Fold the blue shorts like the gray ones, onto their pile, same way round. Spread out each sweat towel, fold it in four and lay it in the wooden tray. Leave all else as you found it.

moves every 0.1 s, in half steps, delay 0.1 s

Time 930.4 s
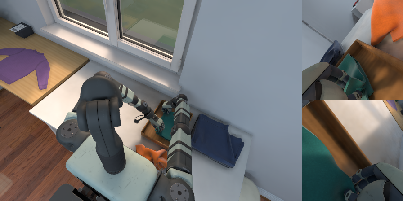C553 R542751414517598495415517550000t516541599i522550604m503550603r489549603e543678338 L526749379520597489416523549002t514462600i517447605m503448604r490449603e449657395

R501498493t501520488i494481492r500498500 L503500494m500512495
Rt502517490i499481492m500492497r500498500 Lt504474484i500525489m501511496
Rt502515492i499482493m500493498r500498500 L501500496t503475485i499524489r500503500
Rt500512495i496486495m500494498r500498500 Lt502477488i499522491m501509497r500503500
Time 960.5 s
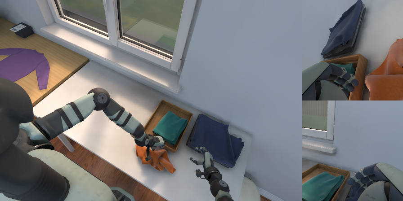C553 R564704324449570550555482582040t512513604i518565605m503565605r489566602e567632226 L523739343500600500408500461031t513482605i518439605m504439605r490439602e454640354

L496546496
L496540496
L496536499
L496528499
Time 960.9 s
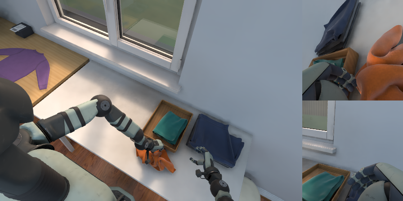C553 R564704324449570550555482582040t512513604i518565605m503565605r489566602e567632226 L523749343500600500408500461030t513482605i518439605m504439605r490439602e455648351

L496520499
L496512499
hold
Lt501501500
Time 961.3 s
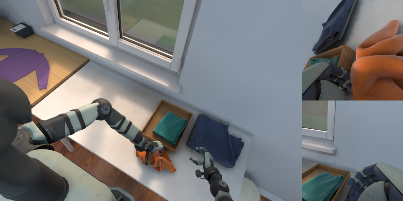C553 R563704324449570550555482582040t512513604i518565605m503565605r489566602e567632226 L523752343500600500408500461029t512482605i518440605m504439605r490439602e455651350

hold
Li500499501
R499498499 L496504499
L494498500500498500500i500498501
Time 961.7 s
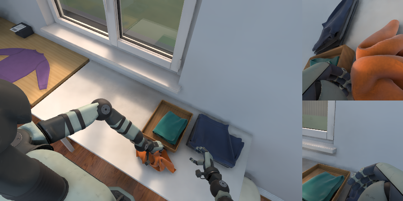C553 R564704324449570550555482582040t512513604i518565605m503565605r489566602e567632226 L523752343500600500408500461030t512482604i517440605m504439605r490439602e455651350

L494490500500494500500
L494484500500490500500
L493484501499488501500t501501500e496498504
L494490503499486501500
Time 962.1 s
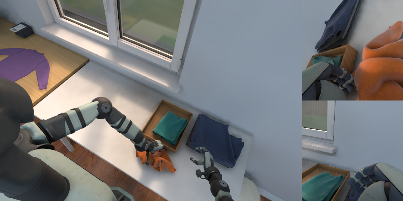C553 R564704324448570550555482582040t512513604i518565605m503565605r489566602e566633225 L523750343500600500410500457031t513482604i518439606m504439605r490439602e455649351

L493494504499484501500i500501499
L493498504497484503500
L494500506499482504500t499500500
L496502504499482504500
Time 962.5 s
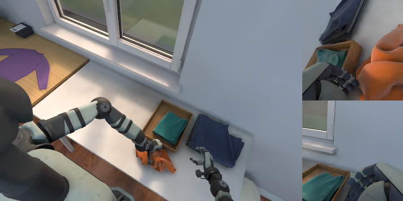C553 R564704324449570550555482582040t512513604i518565605m503565605r489566602e567632226 L522749344498600498416497446031t513483604i518440605m504439605r490439602e455650351

L496504501499484504500
L496506501497488503500
L497512503497492503500
L499516501497496503500
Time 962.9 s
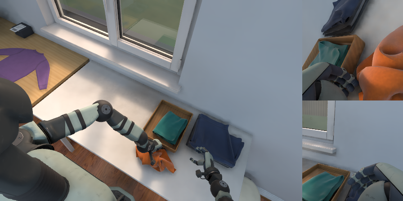C553 R564704324449570550555482582040t512513604i518565605m503565605r489566602e567632226 L521751344495600496422494438030t512482604i518440605m504439605r490440602e456652349

L499518501497498503500
L499516501497498503500t501500500
hold
Li500499501
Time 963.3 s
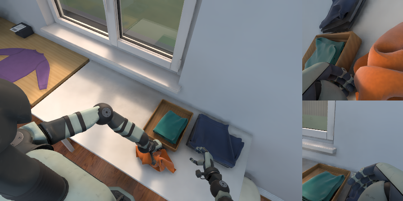C553 R564704324449570550555482582040t512513604i518565605m503565605r489566602e567632226 L522753345494600495423492436030t512483604i517441605m504439605r490440602e457655347

Lt501499500i500498501
Lr500498500
Lt501498500i500500501m500502500r500501500
L496508499500502500500t501495500i500502500m500501500r500502500
L494508497501502499500t502482496i500509498m500505499r500505500
L493508496503500497500t504467488i500518494m500509497r500505500
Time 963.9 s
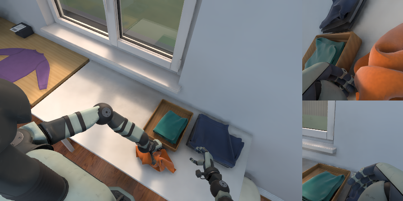C553 R564704324449570550555482582040t512513604i518565605m503565605r489566602e567632226 L522753345495600495423493436028t512482604i517442605m504440605r490441602e457655347

L493506496503500497500t506460479i499524490m500513495r500505500
Lt505470483i499519492m500512496r500505500
L494500497t504479488i500516493m500507498r500505500
Lt504485493i503514496m500504500
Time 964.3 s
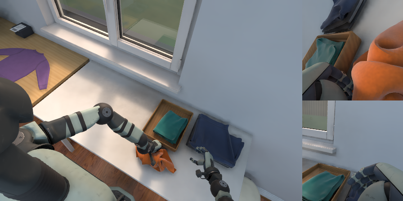C553 R564704324449570550555482582040t512513604i518565605m503565605r489566602e567632226 L521754345496600496423495436000t513461599i515450603m503450602r490447602e456655347

Lt503486493r500504500
Lt503487494m501504499r500503500
L496504496t501491497i501512497m501504500r500504500
Li500512496
L496504493m500503500
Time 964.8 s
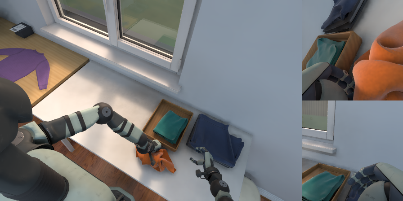C553 R564704324449570550555482582040t512513604i518565605m503565605r489566602e567632226 L521753345496600497423495436000t514462600i517451604m504452603r490452602e456655348

Lt502480489i499519492m500507497r500502500
L496504493t504472481i498524488m500510495r500502500
Lt504471480i499525487
hold
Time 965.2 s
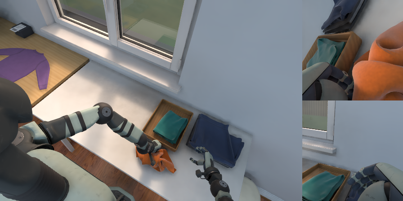C553 R564704324449570550555482582040t512513604i518565605m503565605r489566602e567632226 L521753344496600497423495436000t514461601i516451605m504454603r490455602e456655348

Lt504472480i498527486m500505498r500502500
Li498528486
Lm500502500
Lt504472480r500501500
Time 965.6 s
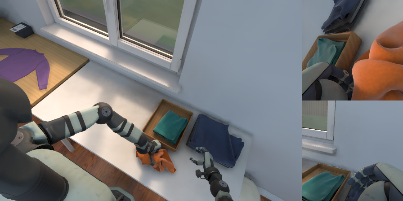C553 R564704324449570550555482582040t512513604i518565605m503565605r489566602e567632226 L521753344496600497423495436000t515459600i518450605m504462600r490457602e456655348

Li498529486m501502500r500501500
L496504496i498529485
L496502496t504471479m500502499r500502500
L494496497i498530485m500503499
L494490497
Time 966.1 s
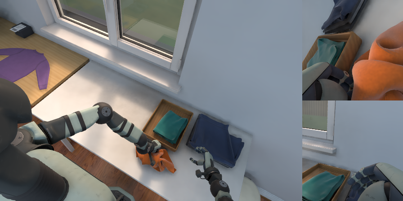C553 R564704324449570550555482582040t512513604i518565605m503565605r489566602e567632226 L521753344496600497423495436000t514459600i518450606m504463600r490458602e456655348

L496484499t504473481i498530485m500502499
L496480499t503478487i498526488m500499500r500501500
L494480500t501484492i498522491m499497502
L496482501t501489495i499519493m500496503
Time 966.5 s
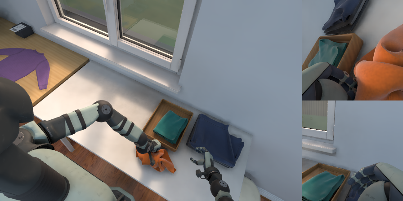C553 R564704324449570550555482582040t512513604i518565605m503565605r489566602e567632225 L520750344496600496423495436000t514458601i518449607m504465600r490460602e456652349

L497484500
L497488500t500488494i496519493r500501500
L496492499
hold
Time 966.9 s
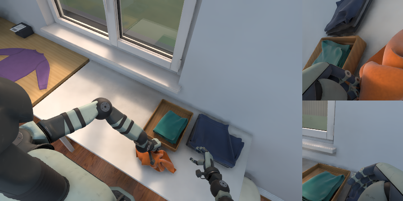C553 R564704324449570550555482582040t512513604i518565605m503565605r489566602e567632226 L520747344496600496423495436000t514459601i523452606m504461602r490461602e455650350

hold
Lt503488495
hold
L499496499
L496488499i497519493m500501500
L494476497501498499500t503488494
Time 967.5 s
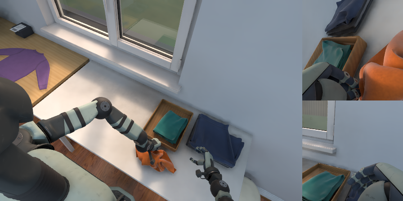C553 R564704324449570550555482582040t512513604i518565605m503565605r489566602e567632226 L520747344496600496423494436000t512458601i519450607m504461603r490461602e455650351

L492460497e494482511
L490448496501496499500
L487440499501494499500
L486436497
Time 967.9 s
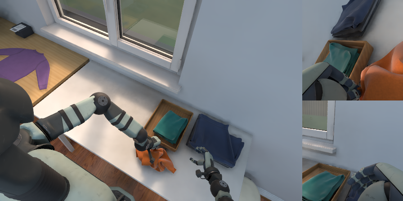C553 R564704324449570550555482582040t512513604i518565605m503565605r489566602e566633225 L519738344497600497424496435000t512458602i514449607m504461603r490461602e454645353

L486434497501496499500
L487432499503494497500
L487432501506494497500
L486432503507494496500e494464506
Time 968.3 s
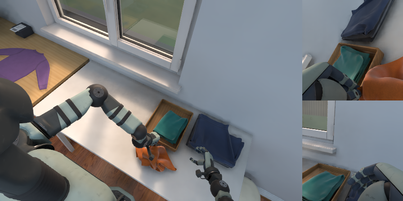C553 R564704324449570550555482582040t512513604i518565605m503565605r489566602e566633225 L516723344499600499427498432000t512458602i514449607m504461603r490461602e452636356

L484432504507494496500e492466506
L483432506508494494500
L483434506508494494500
L484438504508494494500e501438487
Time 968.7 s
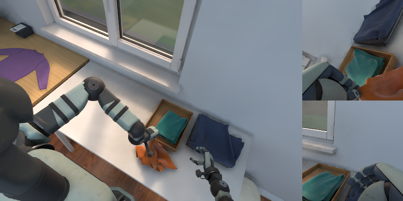C553 R564704324449570550555482582040t512513604i518565605m503565605r489566602e567632225 L513709345503600505430505429000t512459602i514449607m504461603r490461602e451627357

L489460503
hold
hold
hold
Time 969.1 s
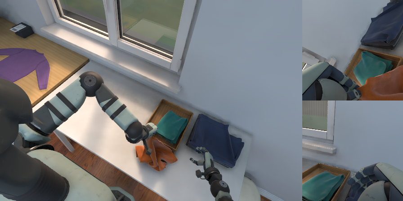C553 R564704324449570550555482582040t512513604i518565605m503565605r489566602e566632225 L512702346504600508431508428000t512459602i514449607m504461603r490461602e451619355

hold
hold
L494498497
hold
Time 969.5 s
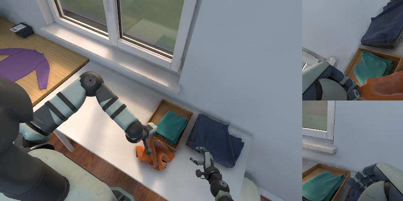C553 R564704324449570550555482582040t512513604i518565605m503565605r489566602e566632225 L512702346504600507431508428000t512459602i514449607m504461603r490461602e451619355

hold
hold
L497500500
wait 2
L490472501503496497500e500464489
L483444506506494494500e497428477
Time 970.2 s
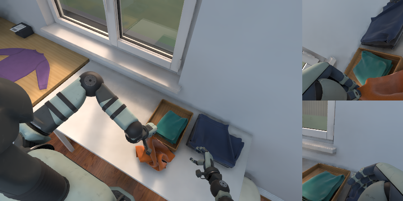C553 R564704324449570550555482582040t512513604i518565605m503565605r489566602e566632225 L511702346504600507432508427000t512459602i514449607m504461603r490461602e450619355

L479432510508496494500e490420476
L477436509507496496500e482436484
L475436511506496494500e477436480
L473438513506496494500e473438482
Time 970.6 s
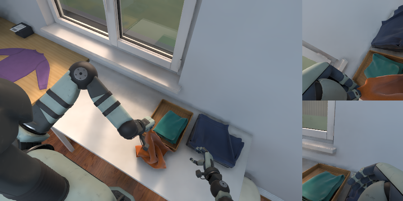C553 R564704324449570550555482582040t512513604i518565605m503565605r489566602e567632225 L508689348508599513435515426000t512459602i514449607m504461603r490461602e448604351

L475438514507496496500e470442482
L473438513506496497500e467440476
L470438513504496496500e460444480
L469440514506496494500e456458490
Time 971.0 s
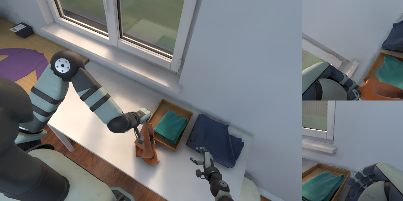C553 R564704324448570550555482582040t512513604i518565605m503565605r489566602e567632225 L502675351510598517437520425000t512459602i514449607m504461603r490461602e442590347

L467442516507496496500e455466497
L467440518507496496500
R497498500 L467440518506496494500
L465442518506496494500e445464487
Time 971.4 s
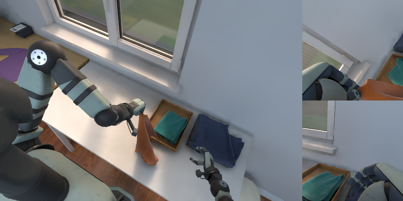C553 R564704324449570550555482582040t512513604i518565605m503565605r489566602e567632225 L496663355514597522440526424000t512458602i514449607m504461603r490461602e431581345

L463442520507496496500e443460477
L462444518506496497500e442470482
L465448518504496496500
L467454518504498496500
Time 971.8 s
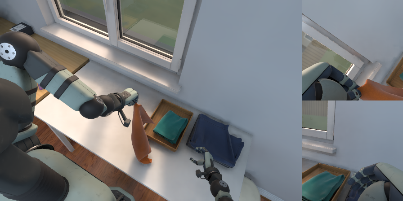C553 R564704324449570550555482582040t512513604i518565605m503565605r489566602e567632226 L489651360516595527443531424000t512458602i514449607m504461603r490461602e418574341

L473466516506498497500
L480474511
L489486503t503485492i502522491m500501499
Lt504481490i502525490m500503499
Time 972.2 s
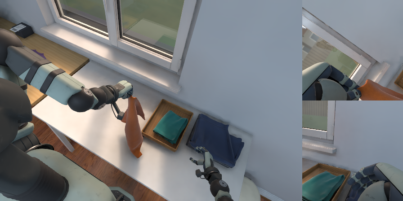C553 R564704324449570550555482582040t512513604i518565605m503565605r489566602e567633226 L484644363517594529445534424000t512458602i514449607m504461603r490461602e409572341

Lt504478486i501527488m500504498
L497500500t504474483i498529487m501504498
Lt504471479i498532484m501505497
Lt505468475i497534482m501505496
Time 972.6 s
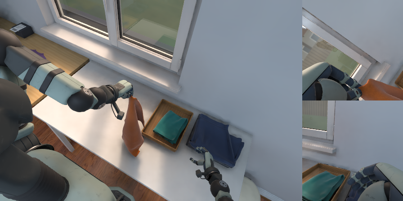C553 R564704324449570550555482582040t512513604i518565605m503565605r489566602e567633225 L484644363517594530445534424000t514458602i518450607m504464602r490461602e408572341

Lm500505497
hold
hold
hold
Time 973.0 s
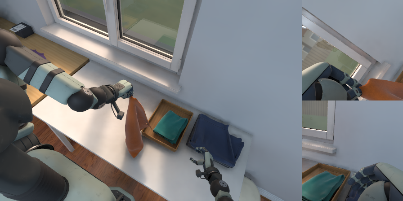C553 R564704324449570550555482582040t512513604i518565605m503565605r489566602e567633225 L484644363517594530445534424000t515458602i519450607m504468599r490461602e408572341

hold
hold
hold
hold
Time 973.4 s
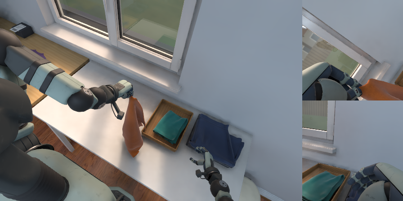C553 R564704324449570550555482582040t512513604i518565605m503565605r489566602e567633225 L484644363517594530445534424000t515458602i519450607m504468599r490461602e408572341

hold
hold
hold
hold
